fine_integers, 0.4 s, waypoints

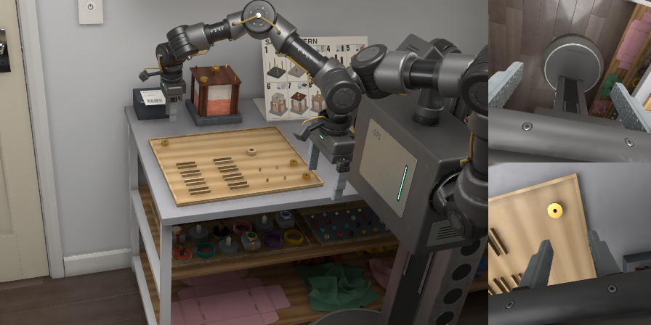R 532 -618 110, -1 0 -100, 0 -100 0, 44. L 370 112 307, 0 0 -100, 0 -100 0, 110. Base. Camera 933 1040 982, -32 -79 -52, -94 33 8
53229,-61804,11003,31383,-69,-128,4426,37002,11197,30727,31412,12,7,11000,0,0,0

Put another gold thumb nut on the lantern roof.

55451,-59888,7801,31301,2697,22,4426,37024,11220,30711,31406,14,-4,11000,18,5,-1
